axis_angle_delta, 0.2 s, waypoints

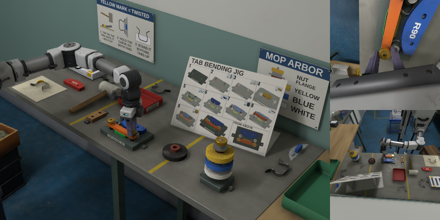R 577 -444 866, 0 0 -100, 91 41 0, 29. Base. Camera -416 -1463 1816, 65 56 -52, 66 -75 2

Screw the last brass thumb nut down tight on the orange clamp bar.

position: 0.1 0.0 0.0; rotation: -0.02 -0.03 -1.00 13.0; gripper: 4.4
base: 0.0 0.0 0.0
